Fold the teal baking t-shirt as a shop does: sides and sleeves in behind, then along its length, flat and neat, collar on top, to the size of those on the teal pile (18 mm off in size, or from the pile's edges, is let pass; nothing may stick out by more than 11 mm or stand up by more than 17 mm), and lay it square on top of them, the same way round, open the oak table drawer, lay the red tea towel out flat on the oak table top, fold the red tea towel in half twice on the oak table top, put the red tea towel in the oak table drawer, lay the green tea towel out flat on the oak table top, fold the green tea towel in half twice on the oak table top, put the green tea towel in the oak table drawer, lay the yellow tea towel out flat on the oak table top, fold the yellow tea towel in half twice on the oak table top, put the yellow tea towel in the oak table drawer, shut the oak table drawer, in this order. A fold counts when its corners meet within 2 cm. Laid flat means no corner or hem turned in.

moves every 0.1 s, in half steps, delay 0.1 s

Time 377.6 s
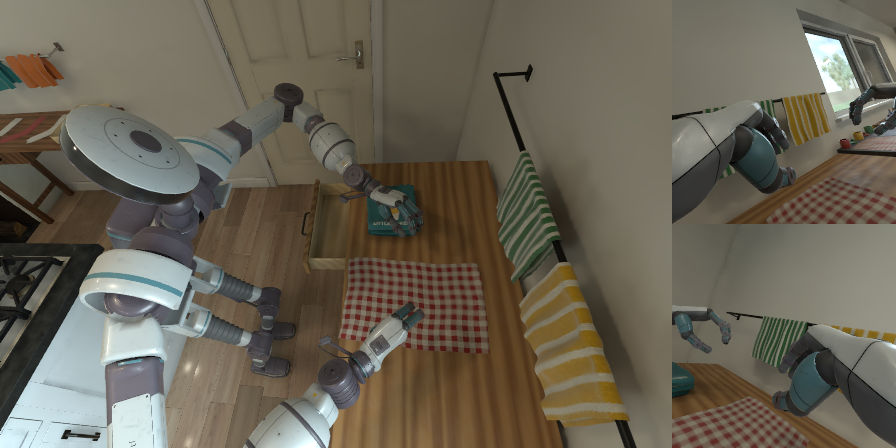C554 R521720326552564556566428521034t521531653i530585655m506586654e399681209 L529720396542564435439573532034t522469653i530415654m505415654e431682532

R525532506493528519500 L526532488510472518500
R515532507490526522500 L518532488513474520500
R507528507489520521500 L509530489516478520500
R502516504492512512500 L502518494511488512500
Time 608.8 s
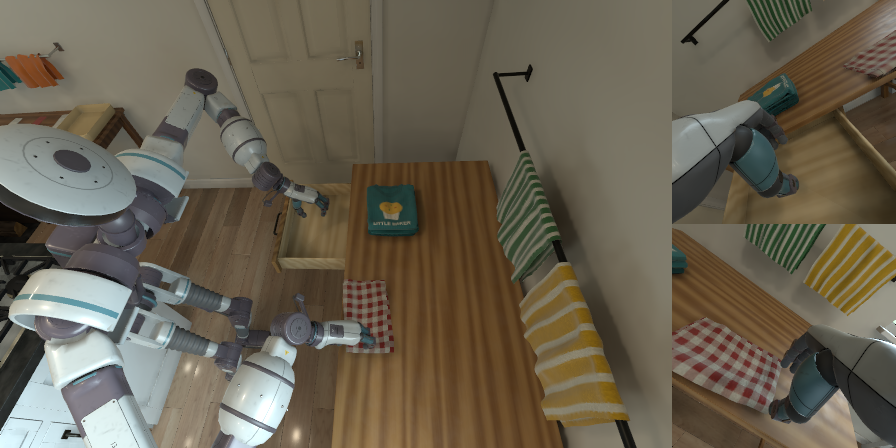C554 R481754321513599500599487498062t522516653i530599655m506599655e395698218 L444759451509600500400509500060t521482654i530402654m506402654e350663538

L542492427499504497500
L540494426500504496500
L539494425500504496500e589536476
L536496426500504496500e591530470
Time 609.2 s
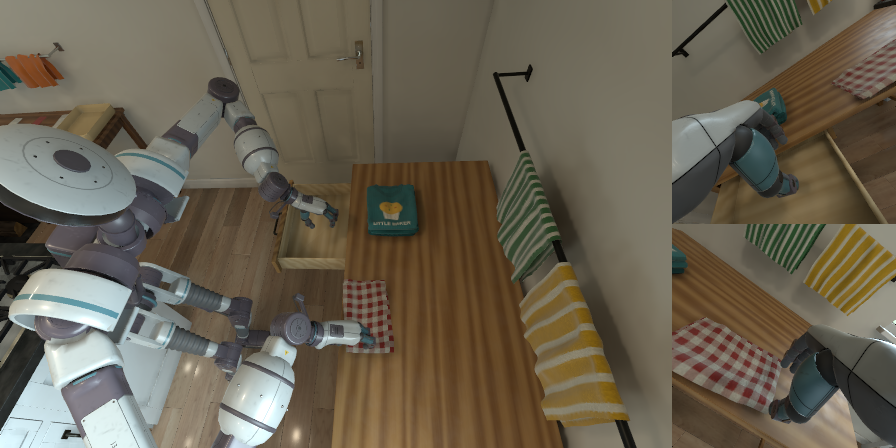C554 R481754321513599500599487498062t522516653i530599655m506599655e395698218 L454758433512599500401512503060t521482654i530402654m506402654e374674533

Ri500501500m500501500 L536498426500506496500t500499499i500501500m500501500
R493502503502500497500 L532500421498506492500t500496499i500502500
R487504506502498494500t500499500i500502500m500502500 L530502417499506487500t500498500i500501500
R478508508500498488500 L530504410500506486500t500498500i500501500
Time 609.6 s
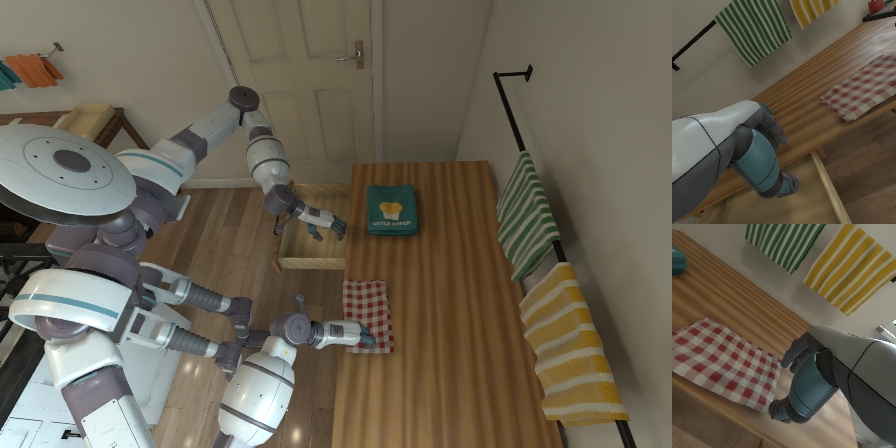C554 R481754321514599500599486498063t522516653i530600655m506600655e395698218 L461757418515599499401515506057t521481653i530403654m506403654e388680527

R474514507500498486500 L530506405498506484500t500494500i500504500m500502500e585546443
R474522507500498486500t500498500i500502500m500502500 L528510404498508484500t500501500i501500500m500499500e579544439
R477524506501498484500i500501500 L526512407498508484500t500496500i500503500m500502500e572546437
R481528507501498484500t500497500i500503500m500503500 L521514416498506484500t500502500i501500500e561548439
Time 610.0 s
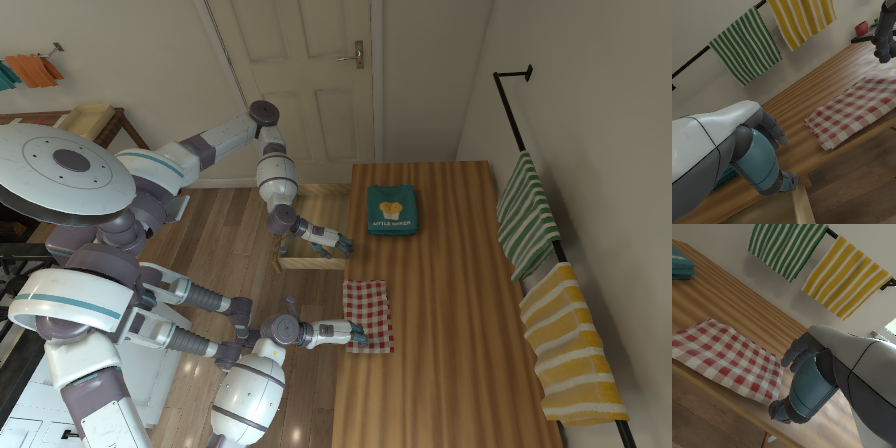C554 R476757323523597500597477499065t521515653i530601655m506601655e391702217 L468758398526597497404526511052t522476653i530406655m506404654e406690515

R485530505501498484500t500498500i500501500m500501500 L516516427498506484500i500501500e547546445
R488534504500498486500t500497500i500503500m500503500 L511520443498508484500e529540459
R492536502499498487500t500498500i500501500m500501500 L505526458498506484500t500503500i500498500m500499500e515538474
R494534501500500488500t500497500i500503500m500503500 L502540475496504483500t500503500i500497500m500498500e499540483
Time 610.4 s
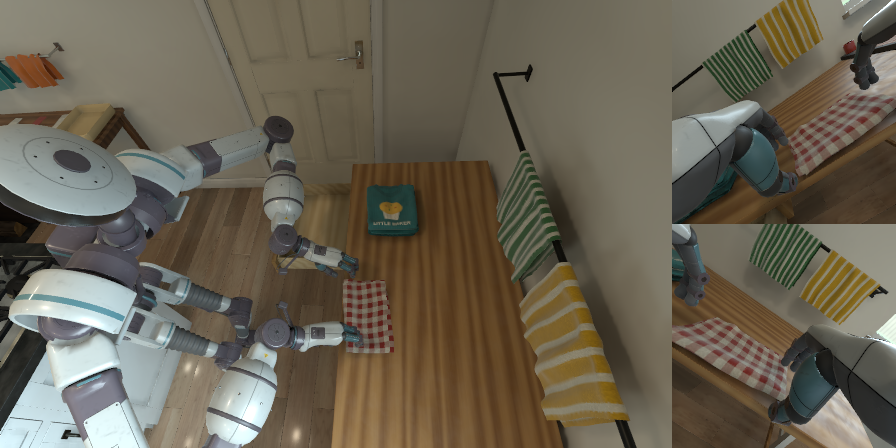C554 R473764324536593501593464501071t521512653i530604655m506604655e385709216 L473763381537593494409537516052t521478653i530406655m506405654e418701501

R496536500501500491500t500499500i500501500m500501500 L499554487496504481500t500502500i500498500e489544488
R497530501500500493500t500498500i500502500m500502500 L497552493496504483500t500503500i500497500m500497500
R499522502500500496500 L497542498498502489500
R500510500 L500522500
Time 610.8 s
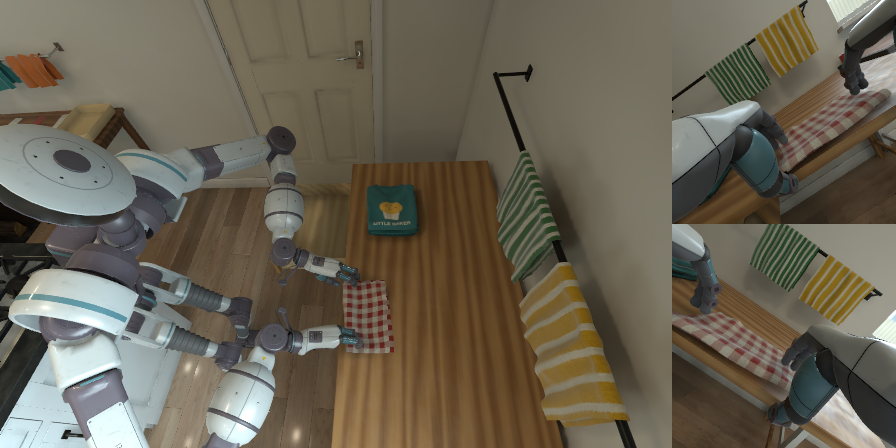C554 R473771324541591501591459501075t521511653i530606655m506606655e383713217 L473772378547588491414547517057t521481653i530403655m506403654e416708500

Rm500501500
hold
hold
R500504500m500499500e503496499 L498506496498502499500t500499500i500501500m500501500
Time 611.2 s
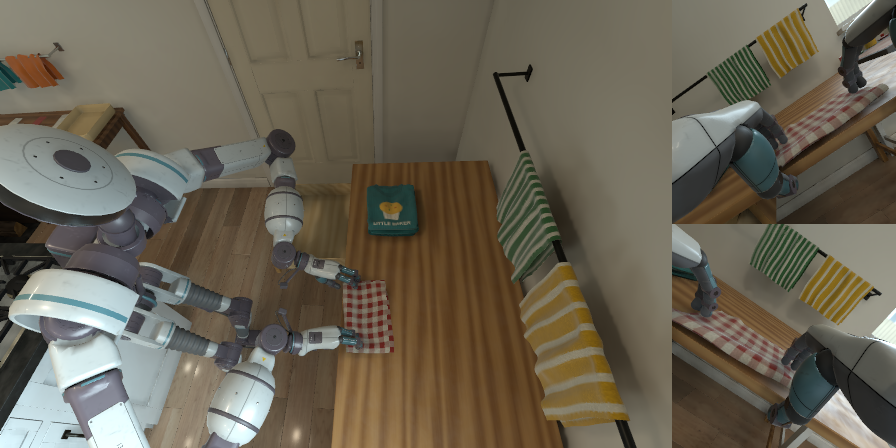C554 R473772324542591501591458501077t521509653i530606655m506607655e382713217 L473774378549587491415549517060t521482653i530402655m506401654e415710499

R500508500500498500500t500501500e503496499 L497510493499502497500i500502500
R502510501t500503500 L499512494499502497500t500496500
R500510500499498502500t501507500i500497500m500498500 L500510496499502497500t500493500i500504500m500501500
R500508500501498503500t500501500i500499500m500499500 L502508497500502500500t500499500i500501500m499500500
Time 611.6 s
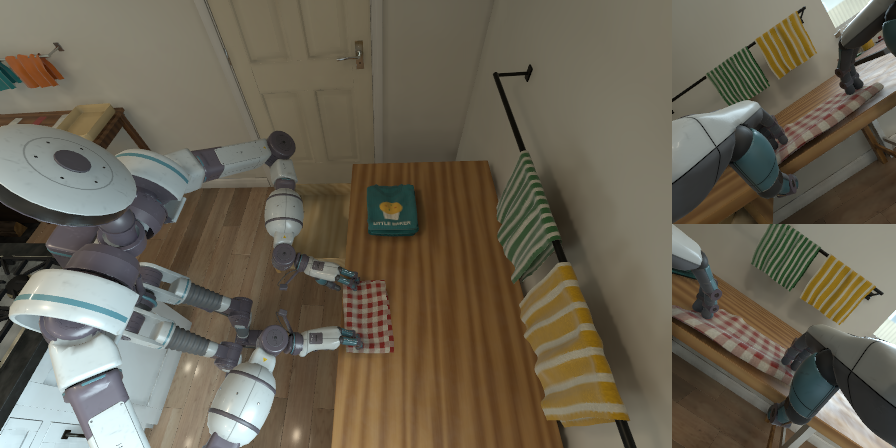C554 R473774324542591501591458502075t521511653i530606655m506606655e383713217 L473776377550586489416551518057t521480653i530403655m506402654e415711499

R500506500500498504500m500499500 L501506498501500503500t500496500i500503500m500502500
R500506500500500504500 L503506499500500504500t500502500i500499500
R503506499500500504500t500499500i500499500m500499500 L503506499501500506500i499500500m500501500
R503506499500500504500 L502504501501500506500m500502500
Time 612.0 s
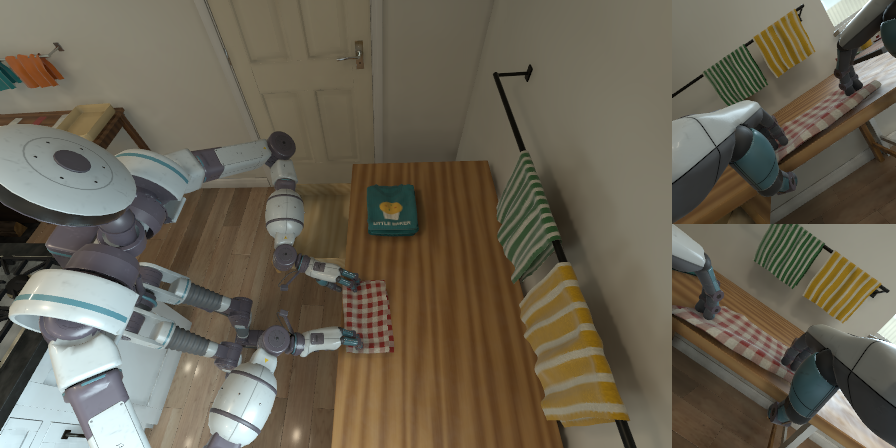C554 R473775324539592501592461503073t521512653i530605655m506605655e383713217 L473778377548587489415549518054t521478653i530405655m506404654e415712498

R503504499500500504500 L503506499501500506500
hold
Li501500500
R503504499 Lm500502501
Ri500499499 Lm500503501
Rt500502500m500498500 Lt500499500i500501500m500502501
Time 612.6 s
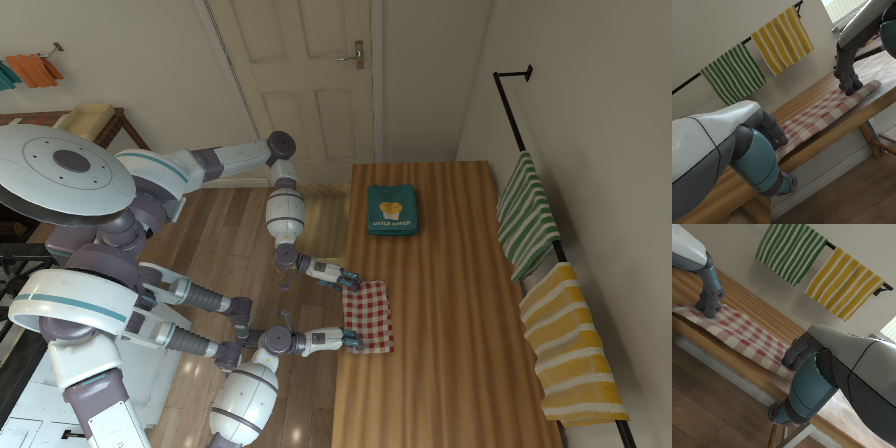C554 R473775324537593501593463503072t521512653i530604655m506605654e384713218 L473777376547588490414548519054t521479653i530405655m506404654e415711498

R497504501501500498500m500499500 L499508502500500500500t500498500m500501500
R494504501500500496500t500507500i500496500m500497500 L497508501499500497500t501493499i500504499m500502499e498502499
R494504501502500494500t500502500 L496508500499500494500t500498500i500503500m500501500e498504499
R494504501502500494500t500502500i500498500m500499500 L494508501499500494500t500496500m500503500
R493502500500500493500t500507500i500494500m500497500 L494506501499500494500t500501500i500500501m500501500
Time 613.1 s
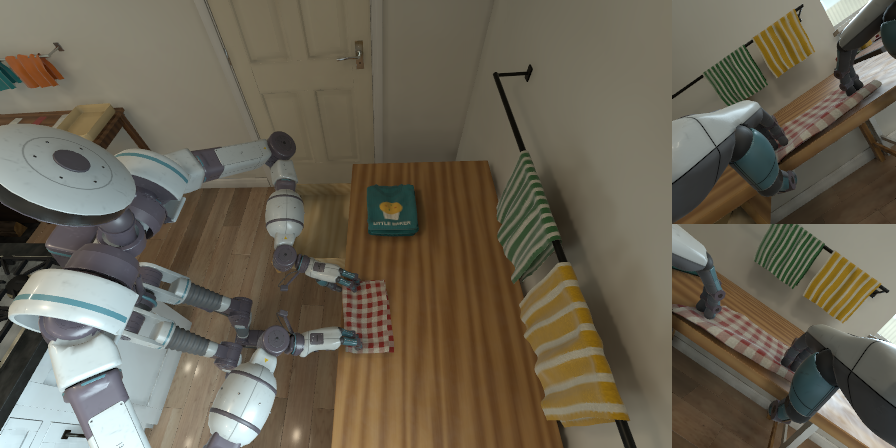C554 R472776324540591502591460503066t521516653i530601654m506603654e382714217 L473778376549586490416550519049t522475653i530407654m506404654e415712498

R493502500500500493500t500502500i500497500 L494506501499500494500t500498500i500504500m500501500
R492502502500500493500t500503500i500495500m500495500 L493506500497500493500t500498500i500503500m500502500
R492502502500500493500t500502500i500496500m500495500 L493504500497500493500t500492499i500506499m500504499
R494502501500500493500t500503500i500496500m500495500 L494504501499500494500t500500501i500504500m500503500
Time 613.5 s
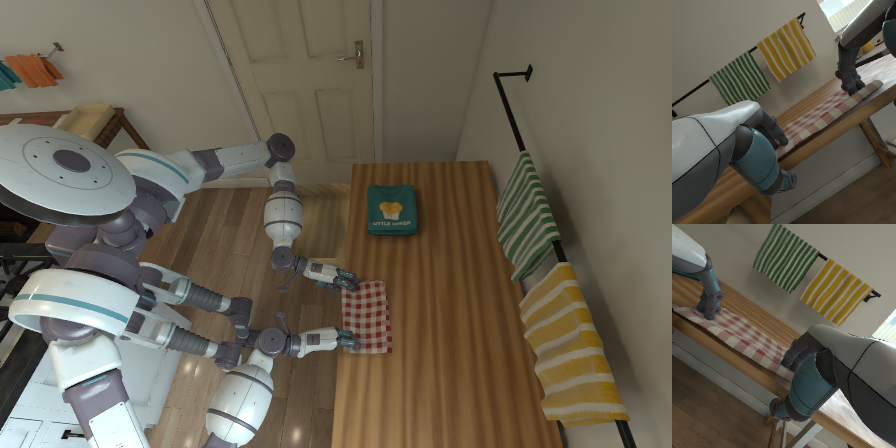C554 R471776325546589502589454503059t522520653i530597654m506600655e380716217 L471778377554583488419556518048t522473653i530407655m506403655e413714498

R494502501502500494500t500503500i500496500m500495500 L496504500499500494500t500499501i500506500m500505500
R493502503502500494500t500504500i500496500m500495500 L496504500499500494500m500505500
R492502502500500493500i500496500m500495500 L493504500499500494500t500498500i500506500m500505500
R493502500499500490500t500504500i500496500m500495500e494506501 L493504500497500493500m500506500
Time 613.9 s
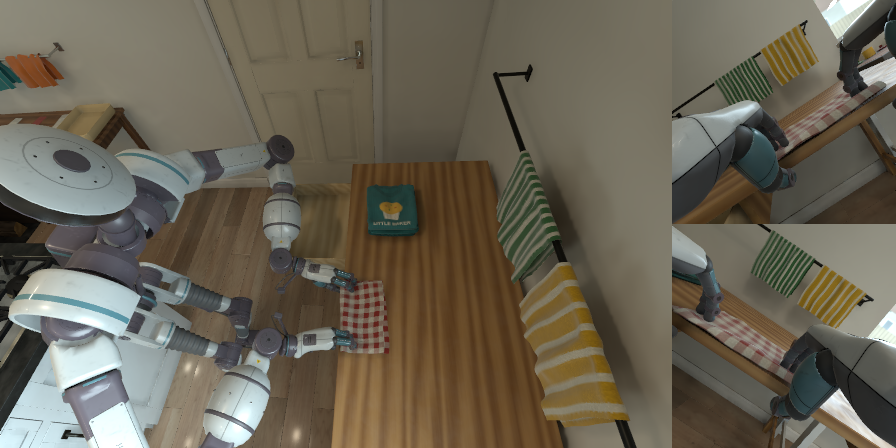C554 R470776325550586502586449503050t522523653i530593654m506595655e378718217 L471778376558580487422560517042t522471654i530410655m506407655e412716498

R493502500500500488500t500504500i500496500m500494500 L493506500498500492500t500497500i500505500m500506500
R494502501500500488500i500496500m500494500 L494506501498500492500i500504499m500506499
R493504503501500487500i500499500m500499499 L493506500498500492500t500497500i500505499m500507499
R493504503501500487500t500508498i500495499m500497498 L493506500498500489500t500497499i500506499m500503499e498508496
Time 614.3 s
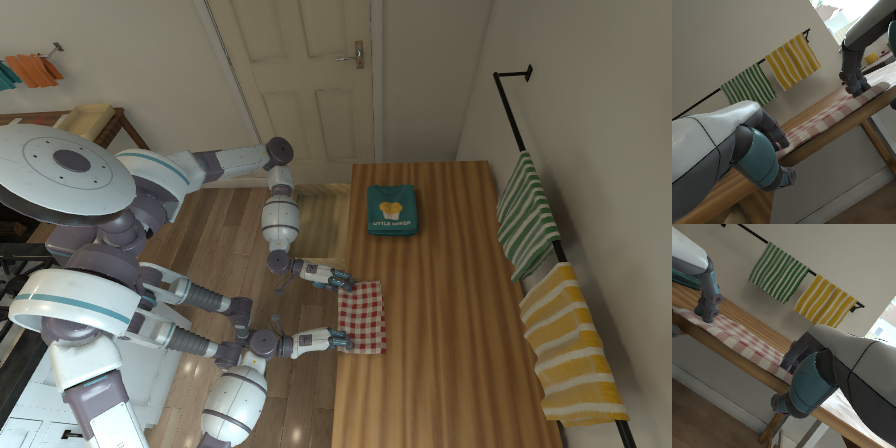C554 R468776325557582502582443503042t522527653i530589654m506591655e376719217 L470778376563577486425564516037t522469654i530413655m505411655e411718498

R492502502500500486500t500502500i500498500m500496500 L494506501498500489500t500492498i500508499m500504499
R494502501501500484500t500503500i500496500 L494506501498500492500t499498500i500503500m500501500
R494502501501500484500t499501501i500497501m500496501 L494506501498500492500t500499500m500502500
R493502500500500486500t500503500i500496500m500495500 L493506500498500489500t500494499i500506498m500504499
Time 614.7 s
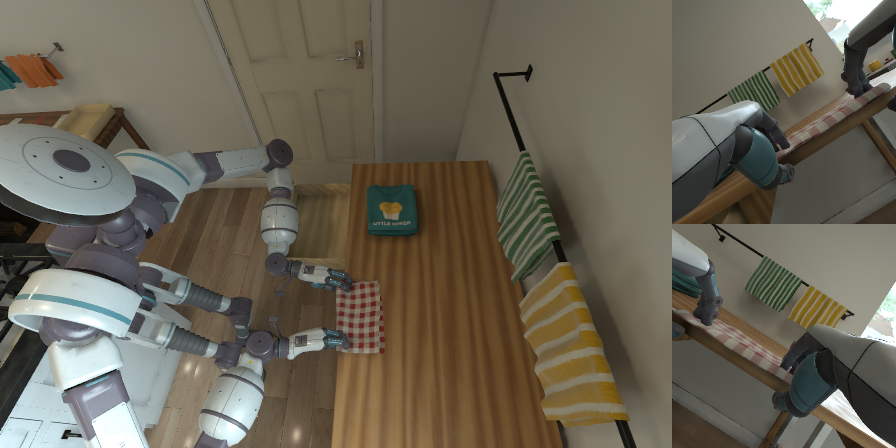C554 R467776325566575503575434502034t522531653i530585654m506586655e373723218 L469778376569571485431571515029t522464653i530416655m505413655e410720497

R493502500501502487500t500503500i500495500m500494500 L493504500498500489500t500500501i500502499m500504499
R493504500501502487500t500504500i500496500m500495500e497512505 L494504501498500492500t500500501i500501500m500506500
R494502501501500484500t500503499i500497499m500499499 L494504501498500492500t500501501i500499500
R494502501501500484500t500509498i500493498m500497498 L494504501498500489500m500505500
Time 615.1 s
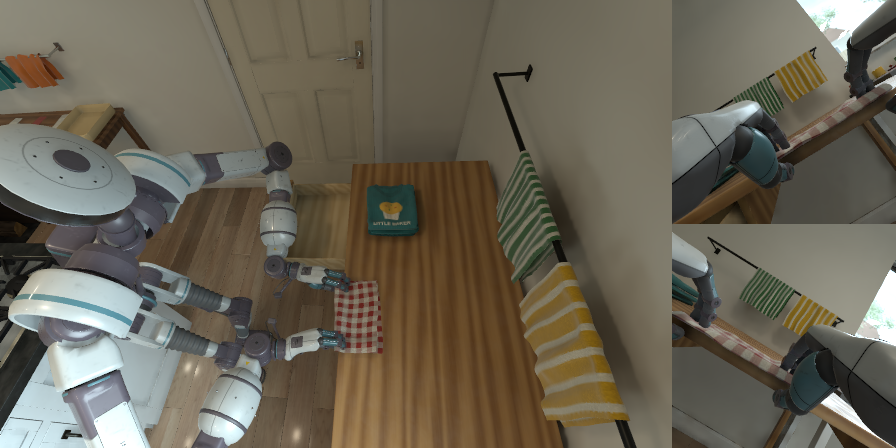C554 R466776326574567502567426501025t522535653i530581655m506581655e371726219 L468778376574565484436576514026t521463654i530417655m505416655e408723497

R493504503500500486500t500501500i500497500m500497500 L496504500498500489500t500498499i500502500m500502499
Rt500501501 Lt500493498i500505499m501504498
Rt500501500i500499500m500499500 Lt500499500i499500500m501503499
Rt501511497i500492497m500496498 Li500502500m500505499
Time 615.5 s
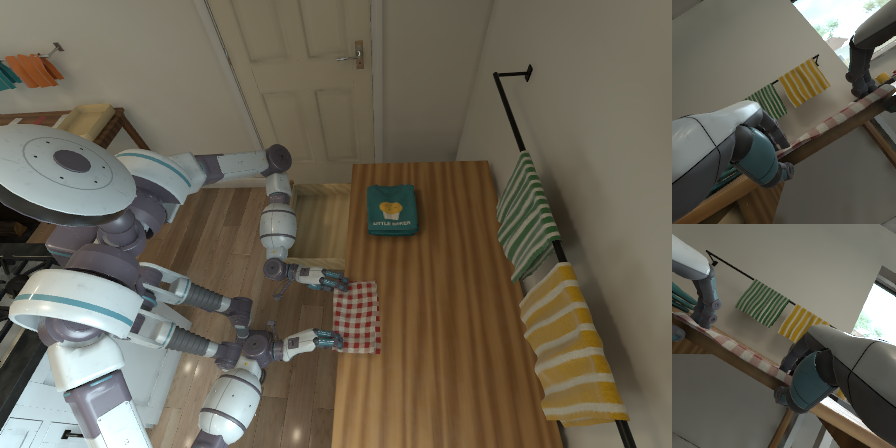C554 R465776326579561503561421502020t522538653i530578655m506578655e370728220 L467778376578560483441580513022t522460653i530419654m505418655e408724496

Rt501517495i500489497m500494498 Lt500503501i500503501m500505500
Rt500497501i500501501m500501501
R498502499500500500500t500499501i500498500m500499500 Lt500496499i500502499m500503499
Rt501506499i500493498m500497499 L500504500t500501500i500503499m500504499
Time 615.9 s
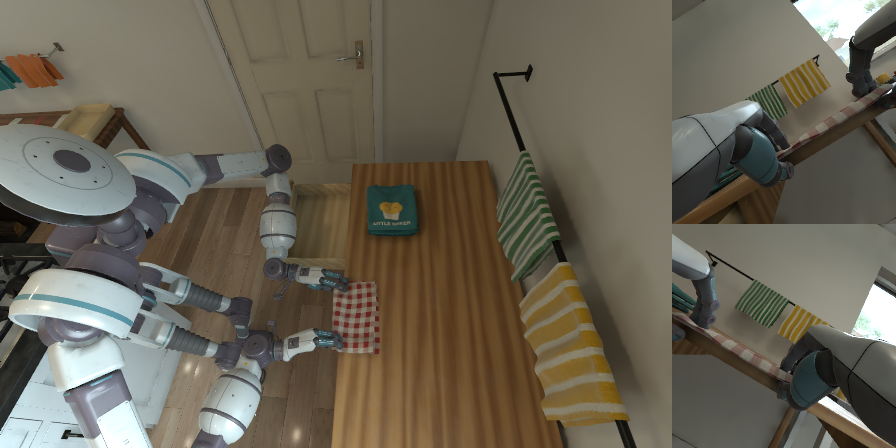C554 R465776326579561503561421501009t522547651i530576654m506576654e370728220 L467778376578560483441580513020t522461653i530420655m506419655e408724496

Rt501508498 Lt500501500
Li500503500m500505499
Rt500501500i500496499m500498500 Li500504500
R500502500500500500500i500495499 L499504502500500500500t500499500i500503500m500503499
R500504500500500493500t500505498i500493498m500497499 L497506501499500494500i500503499
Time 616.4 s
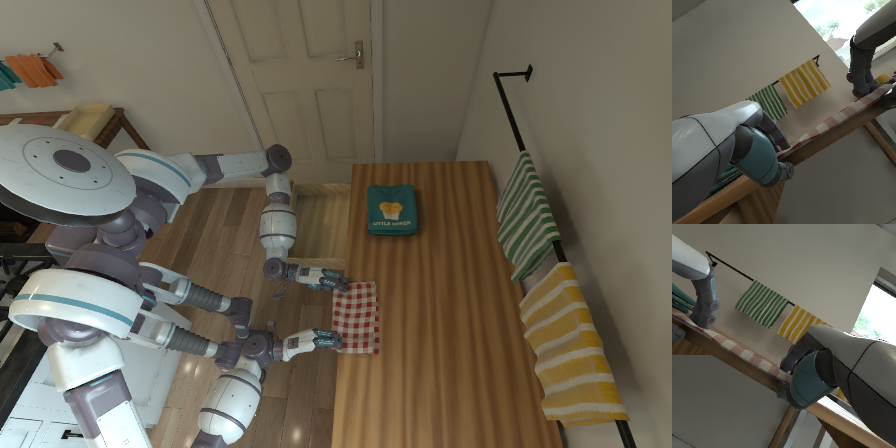C554 R465775326579561503561421501007t523547651i530575654m506575654e370728220 L467778376578560483441580513020t521461653i530421655m505420655e408724496

R497504501500500488500t500509497i499491497m500495498 L497506501498500489500t501494498i500506498m500505498
R497504501501500487500t501512496i499490497m500495498 L497506501497500486500t500498500i500502499m500502499e499512490
R497504501500500486500i499490497 L496504500497500486500i500502499m500502499
R496502500500500486500i500490497m500495499 L496504500497498486500t500495499i499506499m501504499
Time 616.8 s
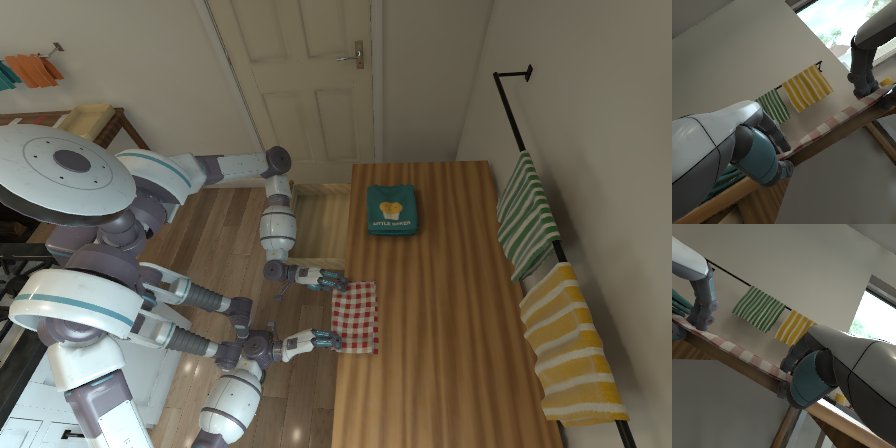C554 R465775326584555503555416501005t522548651i529574654m506574653e369730221 L467778376582554482447584512014t522457652i530423654m505421655e407726495

R496500500501500487500 L494502501497500486500t501488496i499510497m501506498
R497498501500500488500i500490497 L494500501498500489500t501485495i499512497m500507498
R496498502500500493500t502512496i500490497 L494500501499500494500t501488496i500510497m500506498
R496498502500500496500 L496500500498500496500t501491497
